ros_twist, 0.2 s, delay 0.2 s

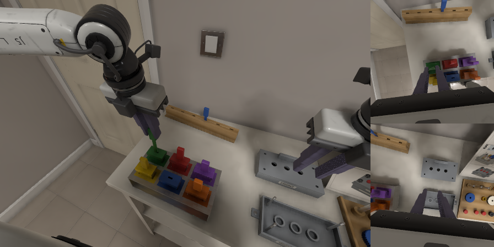R 404 -200 188, 20 -2 -98, -11 -99 0, 34. L 405 197 192, 20 -2 -98, -12 -99 0, 21. Base. Camera 149 23 502, 70 21 -69, 28 -96 0

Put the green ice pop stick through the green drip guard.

right_twist: {linear: {x: 0.000, y: 0.000, z: 0.000}, angular: {x: 0.00, y: 0.00, z: 0.00}}
right_gripper: {position: 0.034}
left_twist: {linear: {x: -0.002, y: -0.001, z: -0.035}, angular: {x: 0.00, y: 0.00, z: 0.00}}
left_gripper: {position: 0.016}
cmd_vel: {linear: {x: 0.000, y: 0.000}, angular: {z: 0.00}}
